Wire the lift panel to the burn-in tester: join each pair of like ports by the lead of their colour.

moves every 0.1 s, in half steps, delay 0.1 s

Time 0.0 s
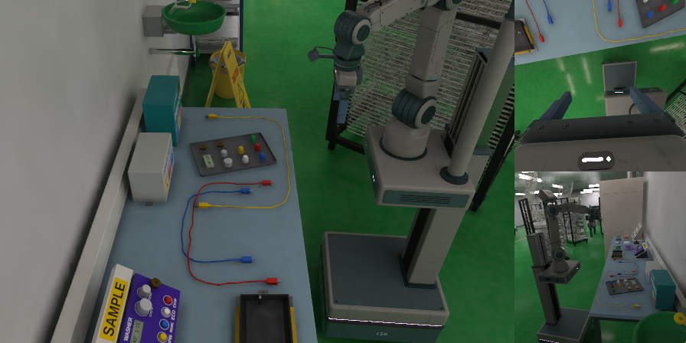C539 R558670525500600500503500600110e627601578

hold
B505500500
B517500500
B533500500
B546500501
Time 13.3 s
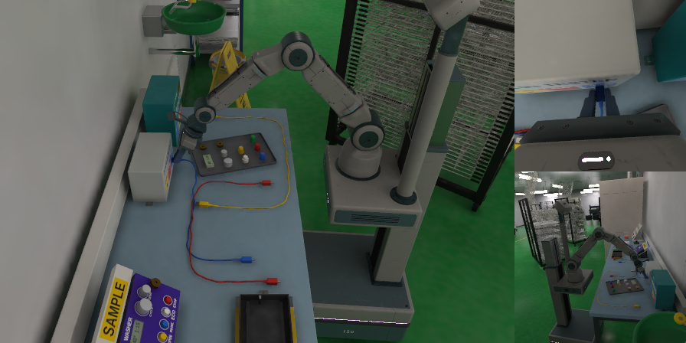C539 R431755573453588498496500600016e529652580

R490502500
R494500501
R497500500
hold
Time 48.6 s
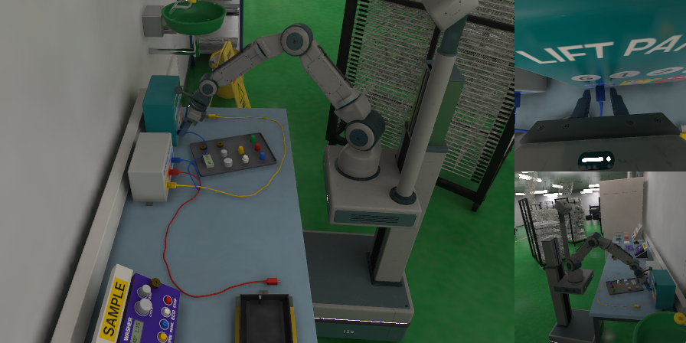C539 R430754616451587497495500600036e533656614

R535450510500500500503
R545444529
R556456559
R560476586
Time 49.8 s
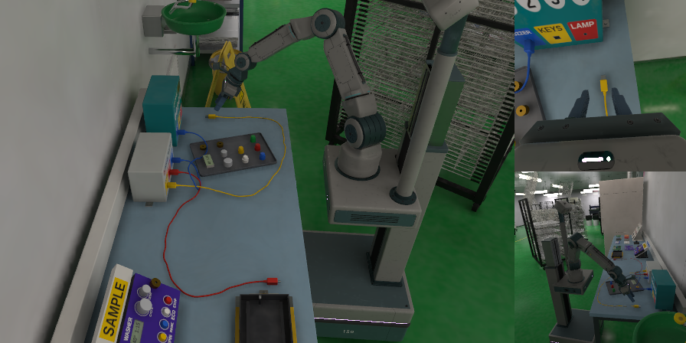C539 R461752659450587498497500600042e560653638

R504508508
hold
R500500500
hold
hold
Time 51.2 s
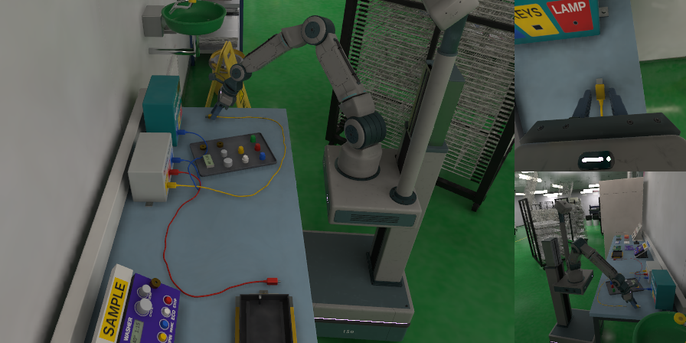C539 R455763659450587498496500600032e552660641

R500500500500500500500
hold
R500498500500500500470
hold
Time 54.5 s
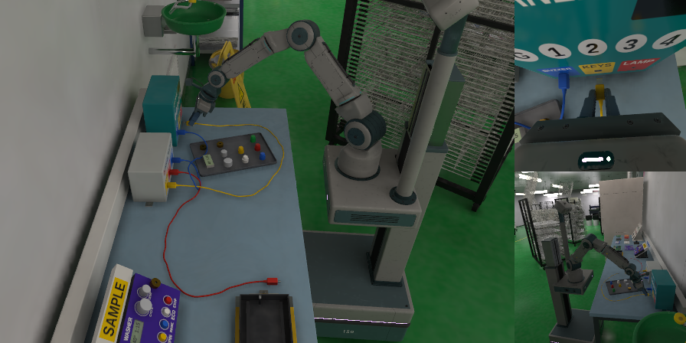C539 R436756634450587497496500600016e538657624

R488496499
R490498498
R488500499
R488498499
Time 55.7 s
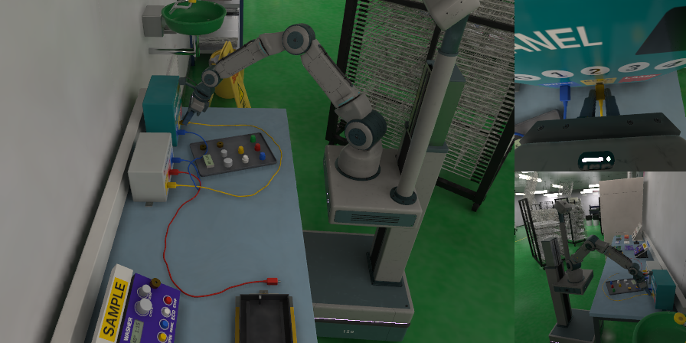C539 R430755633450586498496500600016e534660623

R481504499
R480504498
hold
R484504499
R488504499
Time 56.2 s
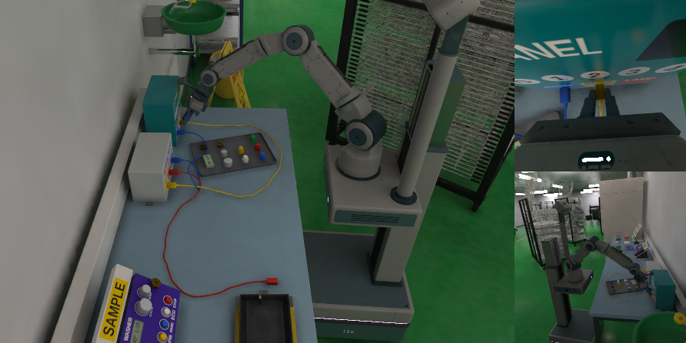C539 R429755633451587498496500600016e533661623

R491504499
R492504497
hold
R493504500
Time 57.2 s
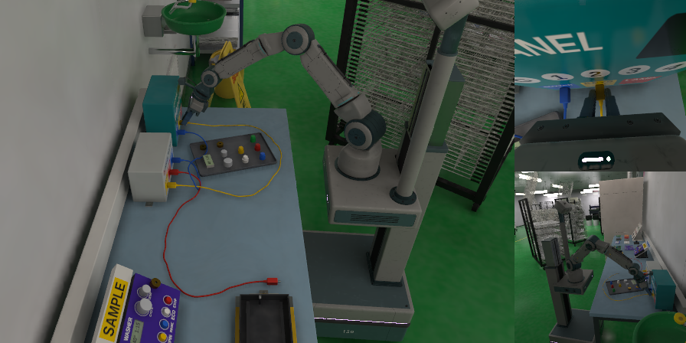C539 R429755633449586498496500600016e534660623

R504502498
hold
R500500500500500500500
hold
hold
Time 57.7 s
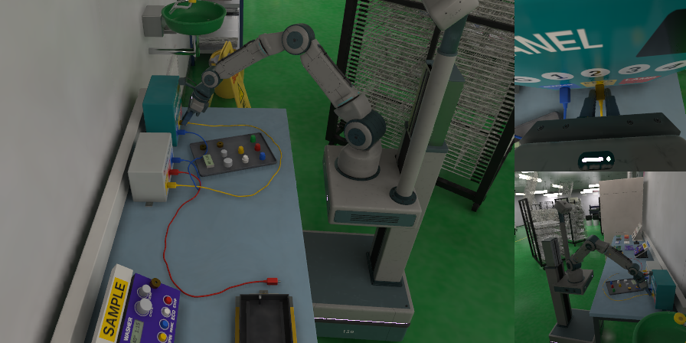C539 R429755633449586498496500600016e534660623

hold
R502500501500500500520
hold
hold
hold
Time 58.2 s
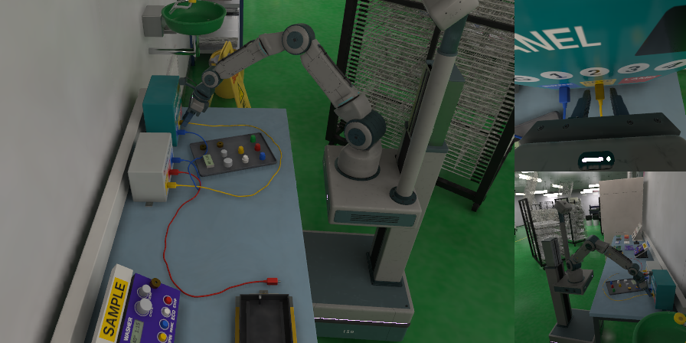C539 R429755633449586498496500600036e534660623

hold
R507492500
R516480499500500497500
R530460492500500497503
R541442480500498500500
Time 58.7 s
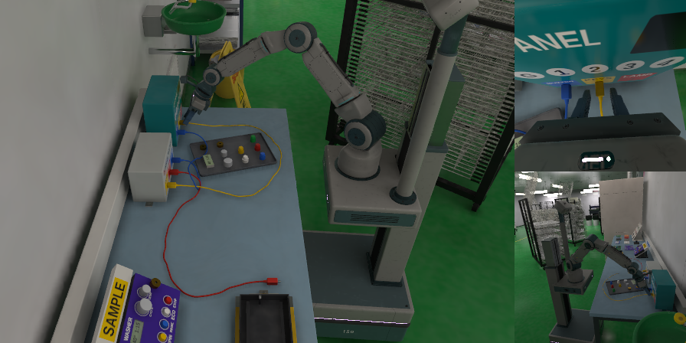C539 R433751633450586498496500600039e537656622

R550446449500482500500
R552466412500460500500
R549488388500446500500
R550496376500440500500
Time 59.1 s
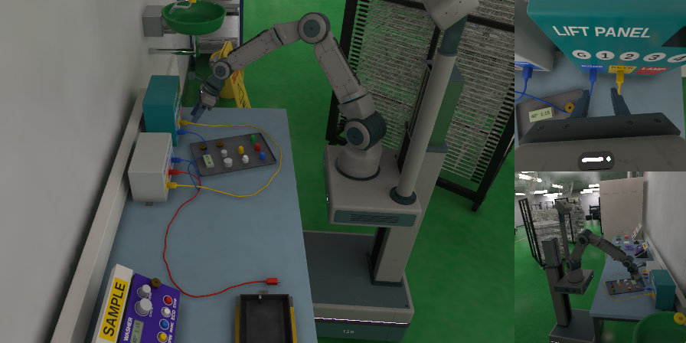C539 R442743619451586489477499597039e546649621

R549498371498438499500
R550500369498438499500
R550500369498440499500
R552500370498440499500
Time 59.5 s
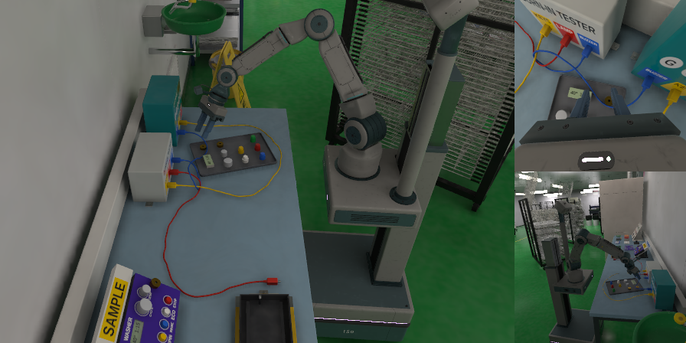C539 R452743592461586469437500578039e550648624

R553500371500440500500
R552502373500440500500
R553500376498440499500
R554500377498440499500
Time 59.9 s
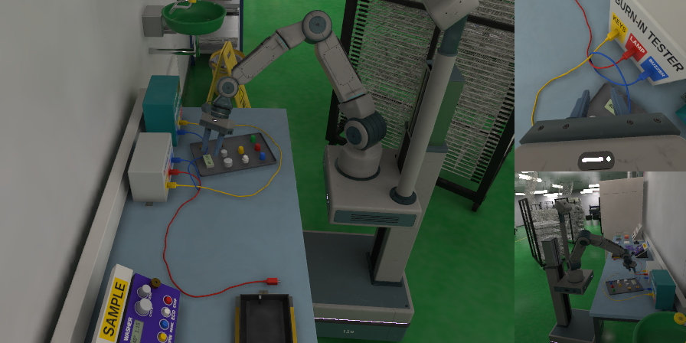C539 R464743561481587454407500538039e545651624

R554500377498440499500e451530486
R553500376500440500500
R551500377500440500500
R556500378500440500500
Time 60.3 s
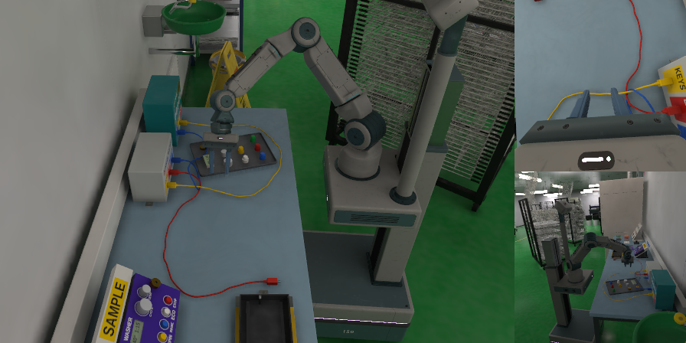C539 R476743535503587450400500493039e534657618

R556500378498442499500
R555500380498442499503
R554500381500440500500
R554502381500440500500
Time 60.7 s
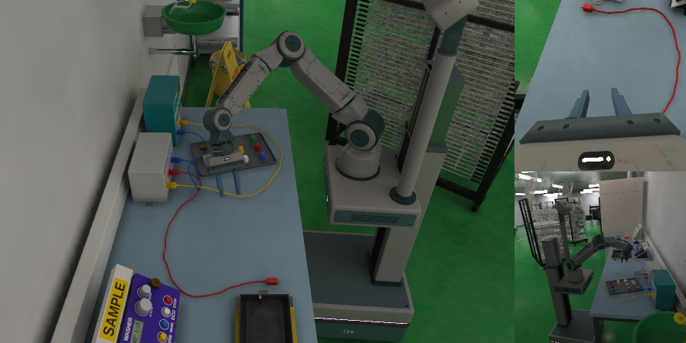C539 R487743509525586456413500451042e520665603

R552502383500442500500
R553502386500442500500
R553502386500440500500
R551504385500440500500
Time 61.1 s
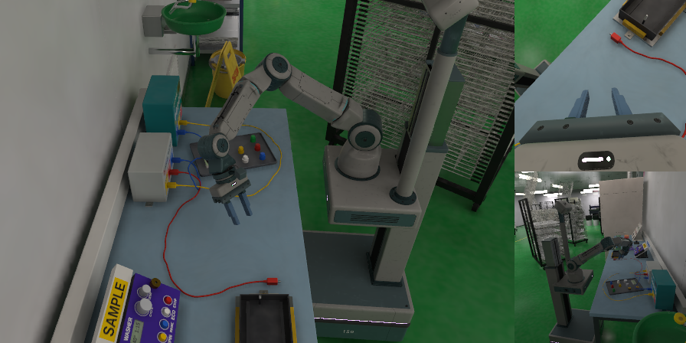C539 R496743487540587469438500422042e512672586

R551510385500442500500
R551520389499442502500
R544532402499446502500
R537540419500454500500
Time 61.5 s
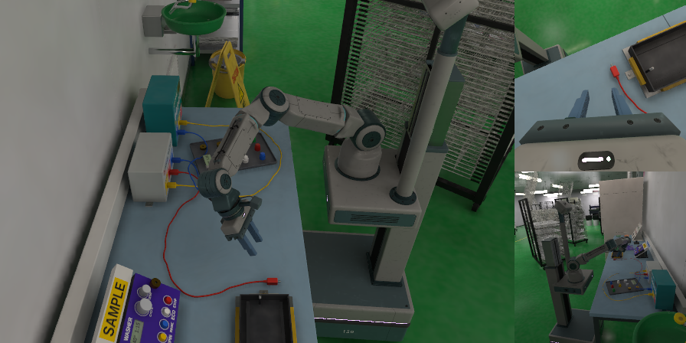C539 R506746462549587489478500403042e510685554

R523534446500468500500
R513524468499480502500
R505510486499490502500
hold
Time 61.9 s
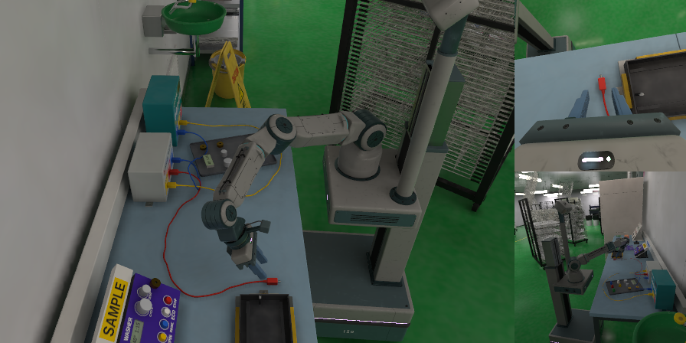C539 R510752452550587500499500400042e515696533

R500500500
hold
hold
R507510500500498500497
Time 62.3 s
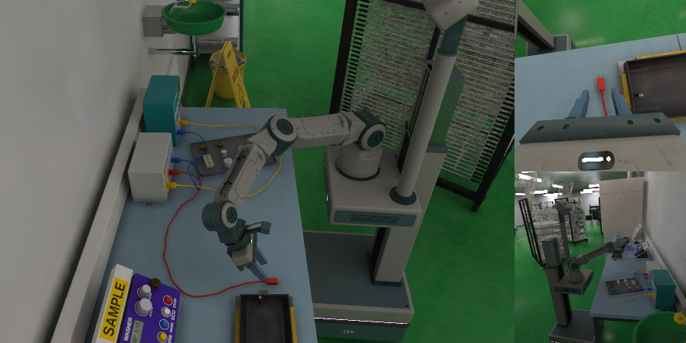C539 R510753451550587500500500400042e516697532

R516522499500498500491
R523538499500496500500e492516504
R527544499498494499500
R524538500
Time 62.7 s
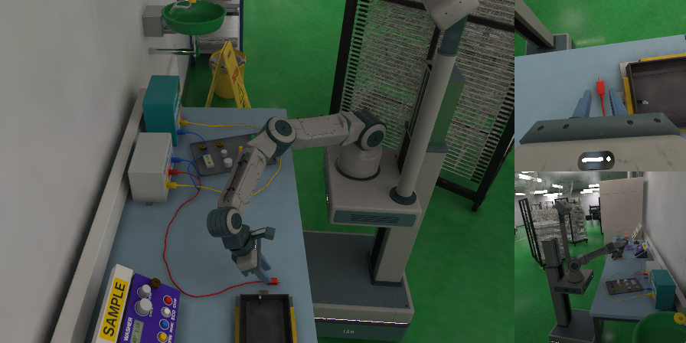C539 R515760451550587501503500400033e515700533

R516524499500498500500
hold
R503504500500500500497
R502500501500500500467
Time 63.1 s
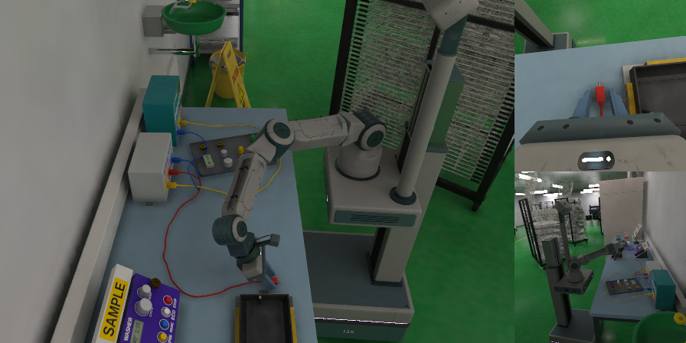C539 R517763451550587502504500400030e514701533

hold
hold
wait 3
R499486502
R495470507500502500500
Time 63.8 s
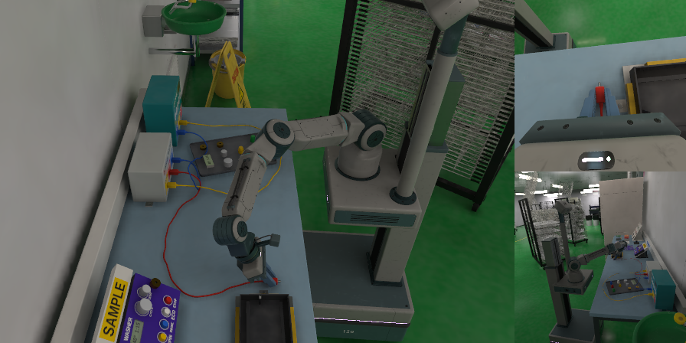C539 R517763451550587502504500400016e514700533

R482450519500510500500
R465436536500522500500
R447428558500536500500
R437426573500544500500
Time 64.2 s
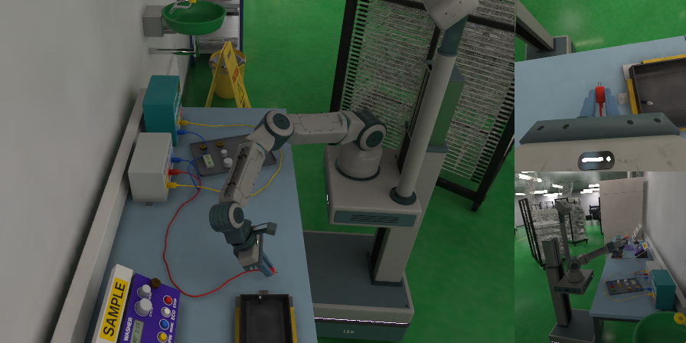C539 R513754455550587498496500400016e513694539

R431424578498546499500
R429424577498548499500e490446605
R428426579500548500500e499450599
R428426579500548500500
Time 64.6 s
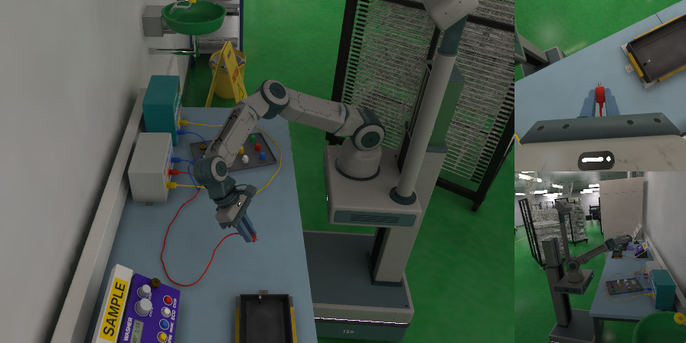C539 R497736473545587479458499409016e510678567

R429426580500546500500
R430430586501546498500
R433438592501548498500
R436444599500548500500
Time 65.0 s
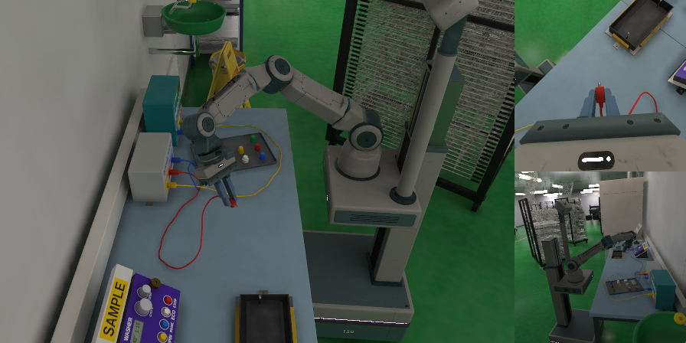C539 R485722489537587466433500426016e514670581

R441452605500548500500
R447462611500548500500
R452474618502546501500
R456480623502546501500e552468580
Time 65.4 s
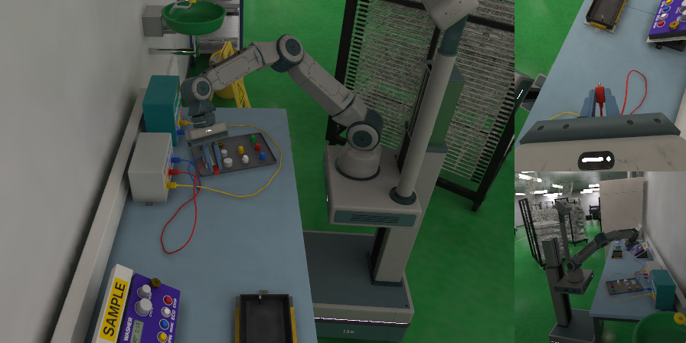C539 R472712511523586455411500455016e523660598

R459486625500548500500
R462490627500548500500
R465492627500546500500
R463492626500546500500
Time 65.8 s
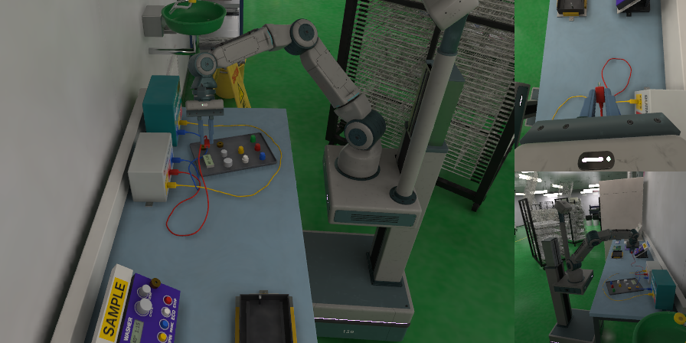C539 R463709542503587450400500493016e538652617

R462492627501548498500
R464492628503548500500
R465492627502548501500
R464492628500548500500
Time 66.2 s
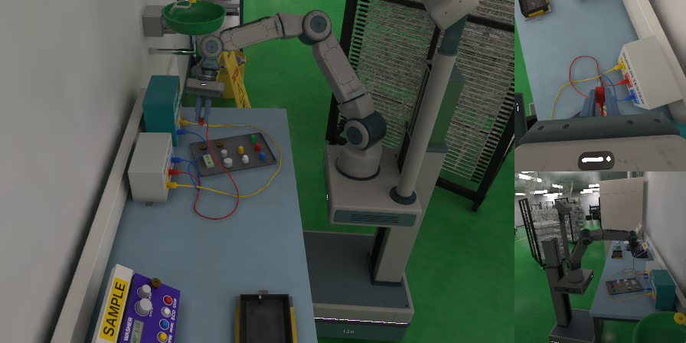C539 R455707569486587453404500528016e549648623

R463492630500548500500
R464494631500548500500e521502522
R464502631502548501500e514506522
R466514630501548498500
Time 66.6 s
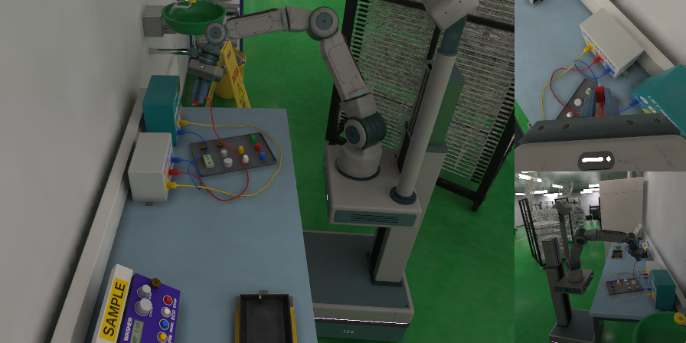C539 R448706597470587460420500560016e554648627

R468532626501548498500
R470548620502548501500
R474568611502548501500
R477586599502548501500
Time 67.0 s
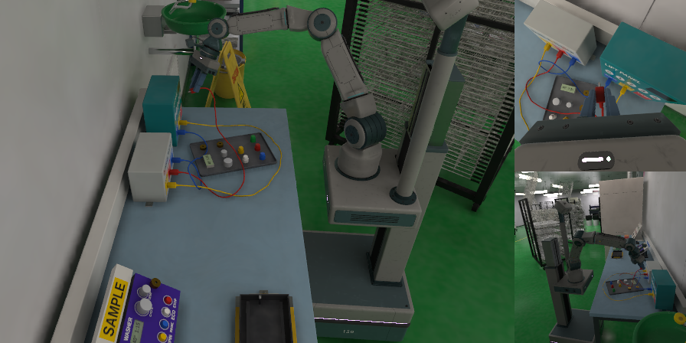C539 R443712621460587471443500582016e553650630

R481600587500548500500
R483606576501548498500
R484608569501546498500
R483606559502542501500
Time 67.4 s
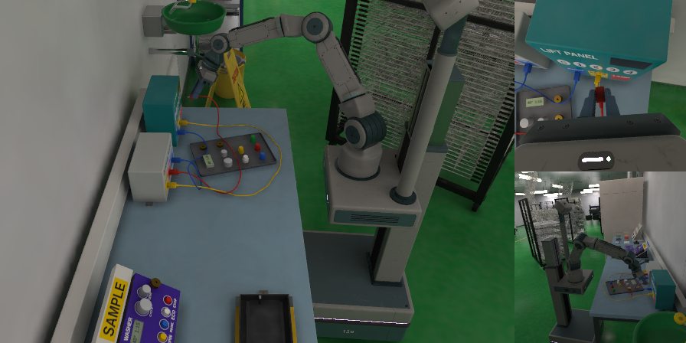C539 R439732641453587487475501597016e549655633

R486594541502526501500
R488576521502510501500
R491554506
R494532498
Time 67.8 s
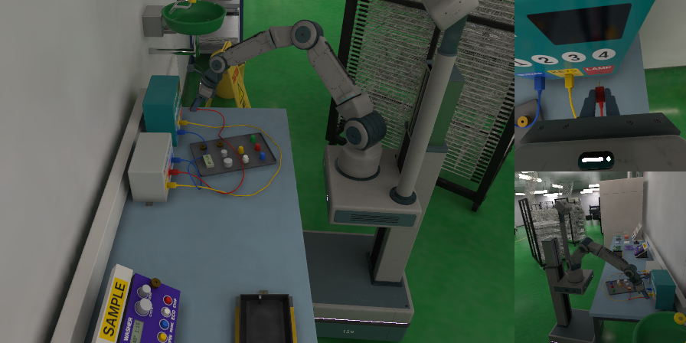C539 R436752650450587497495500600016e541662634

R497514498
hold
R502500501
hold
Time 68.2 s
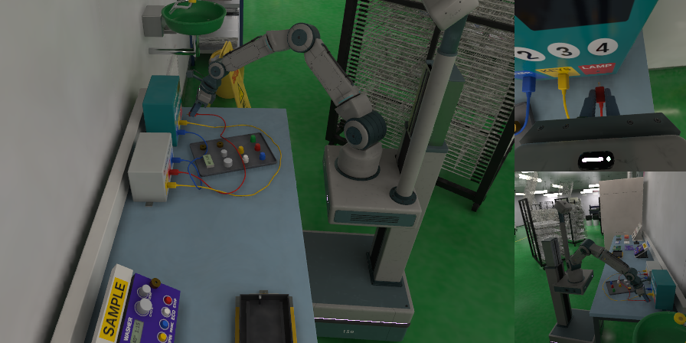C539 R435756651450587498495500600016e540664635

R500500500
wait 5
R498498499
hold
hold
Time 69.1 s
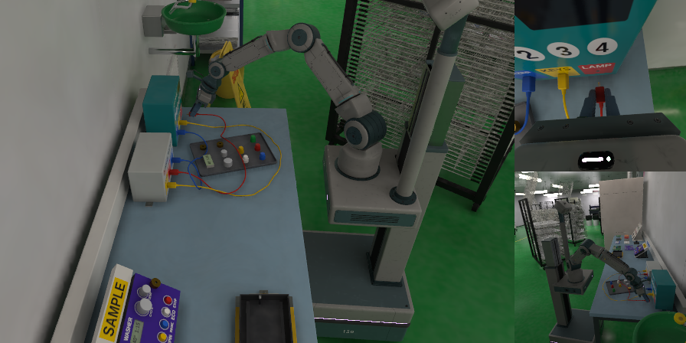C539 R435756651450587498495500600016e540664635

hold
R498500499
R495498497
R491496496500502497500
R490494498
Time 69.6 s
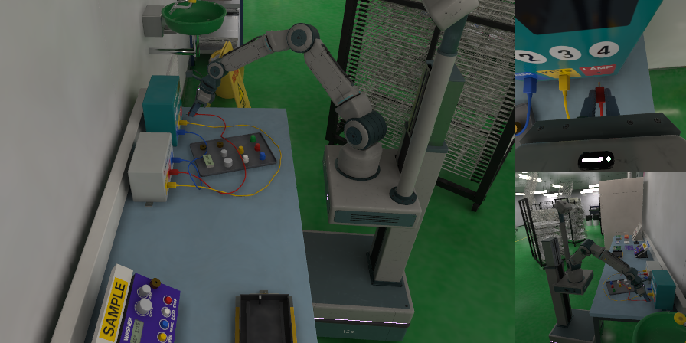C539 R434756650451587498496500600016e539665634

R490496498
R490498500
R488498499
R488498499
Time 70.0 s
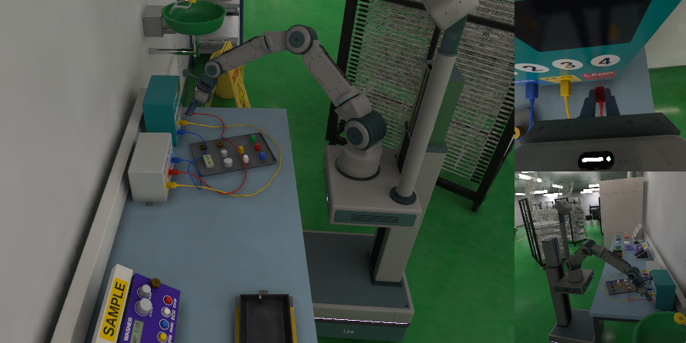C539 R431755650451587498496500600016e537665634

R488498499
R488500499
R491502499
R490502498
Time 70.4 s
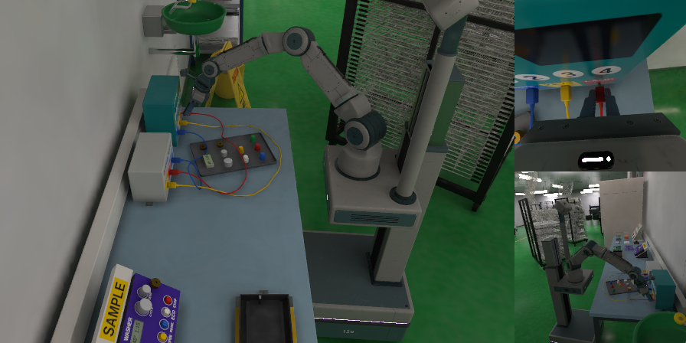C539 R429755650452588498496500600016e535667633

R485500497
R483500496
R482500495
R479500495
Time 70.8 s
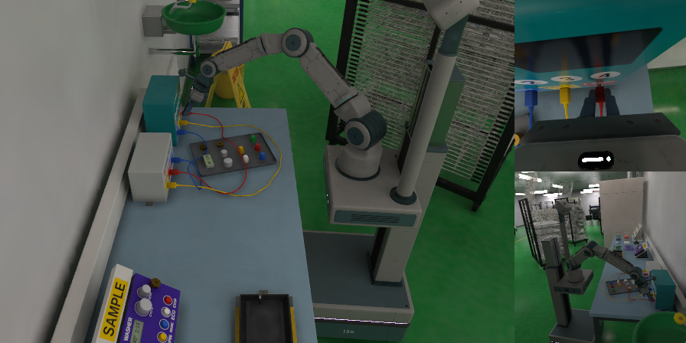C539 R428755650453588498496500600016e534668633

R479500495500500503500
R483500496
hold
R486500495
R491500496
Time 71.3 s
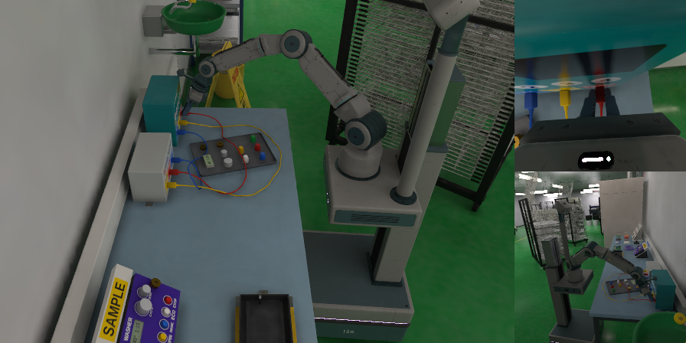C539 R427755650453588498496500600016e533669633

R493500495
R496500495
R496500495
hold
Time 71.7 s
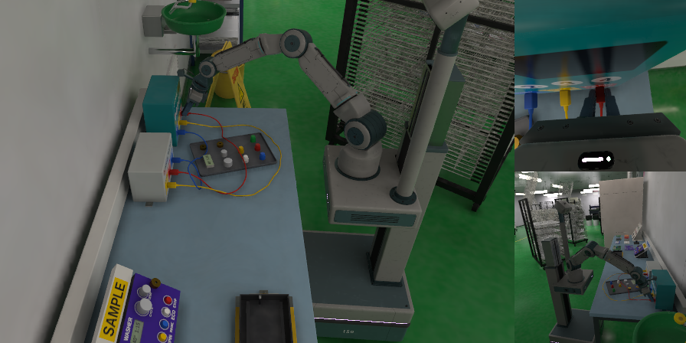C539 R427755650452588499497500600016e533668632

R496500495
hold
R498500496
R502500497
R504500498
hold
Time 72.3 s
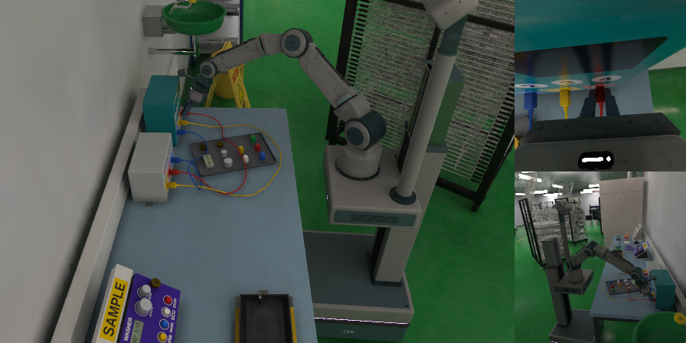C539 R427755650451587499496500600016e534668633

hold
R500498500500500500500
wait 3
R501500498500500500520
hold
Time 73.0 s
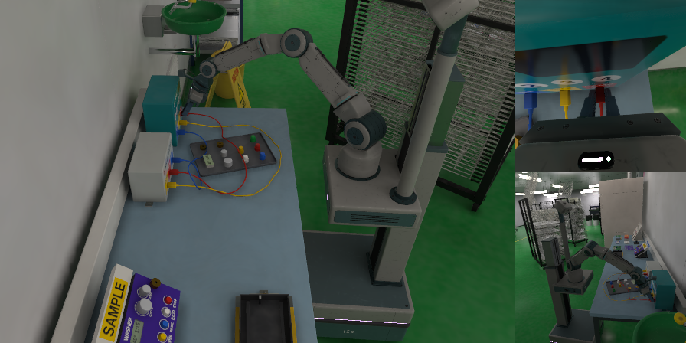C539 R427755650451587498496500600027e534668633

hold
hold
R503494500
R510484500
R521466498
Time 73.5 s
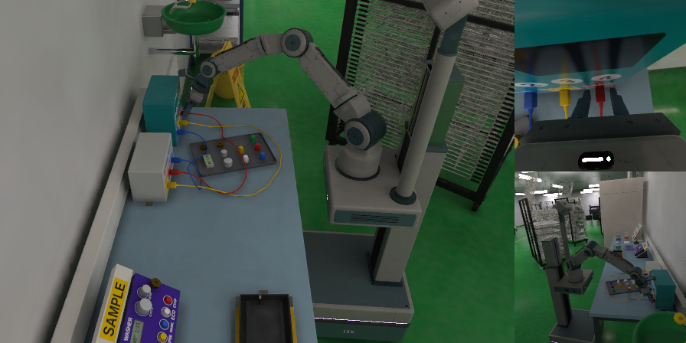C539 R428754650451587499496500600036e535667633

R533440498498500499503
R543414501498500499518
R551394504
R552388502500498500512
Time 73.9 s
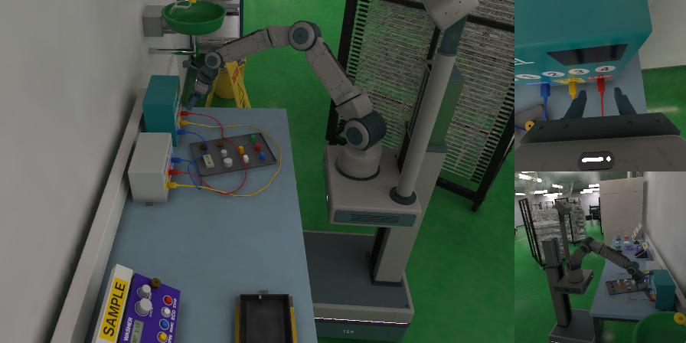C539 R435740650452587498497500600054e545656630

R547396503
R538416502500500500504
R525444503
R513468502
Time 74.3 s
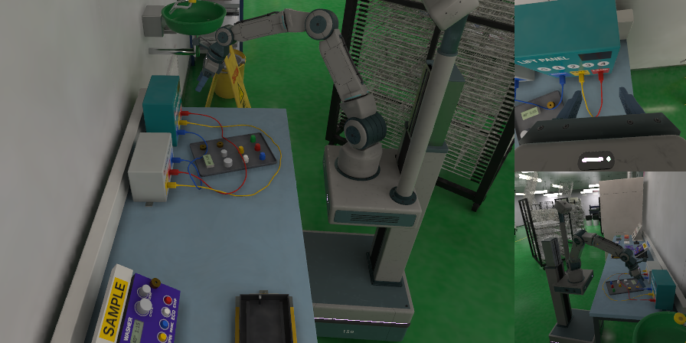C539 R445720650451587498496500600070e555647626

R506486502
R500496500
hold
hold
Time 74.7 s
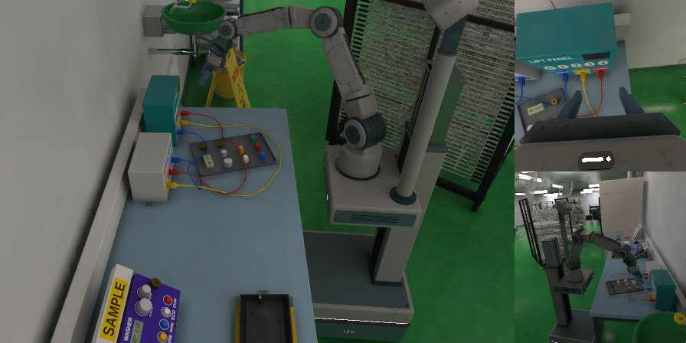C539 R446717650452587498496500600070e556646625

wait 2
R502500501
hold
R502500501
hold
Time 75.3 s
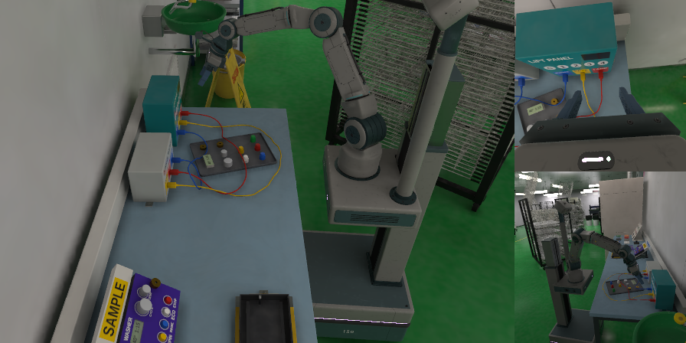C539 R446717650452587498496500600070e556646625

hold
hold
hold
hold
